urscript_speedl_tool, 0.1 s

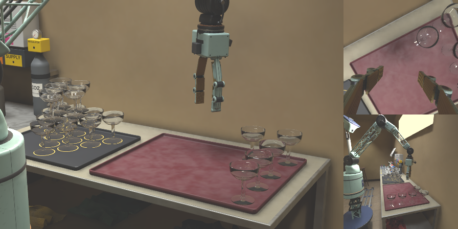R 125 474 1860, -2 100 0, 42 1 -91, 106. Base. Camera 1459, 0 27 96, 100 -1 0

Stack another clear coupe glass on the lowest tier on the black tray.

speedl(in_tool([0.188, 0.117, 0.052, -0.04, -0.05, 0.30]), a=5)
rq_move(101)
set_base([0.000, 0.000, 0.00])
